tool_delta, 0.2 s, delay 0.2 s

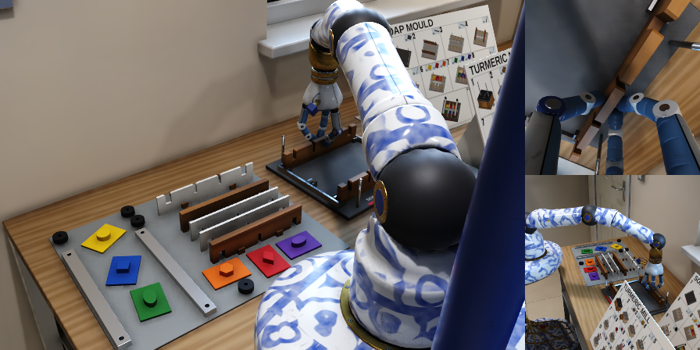R 142 609 1110, 0 100 -2, -63 2 77, 13, tips 0 -19 145, 8 9 142, -8 9 142. Base. Camera 662, 0 54 84, 100 -1 0

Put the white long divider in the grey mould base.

R500500495500500500510t500498501i508502503m492502503 B500500500
